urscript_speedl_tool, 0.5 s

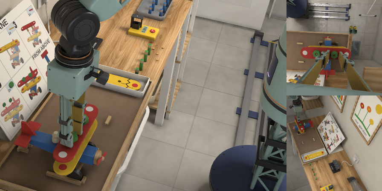R -86 888 921, 0 100 0, -36 0 -93, 42. Camera 1076, 7 63 78, 99 -12 0

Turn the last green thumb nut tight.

speedl(in_tool([0.000, 0.000, 0.001, 0.01, 0.00, -0.27]), a=5)
rq_move(222)
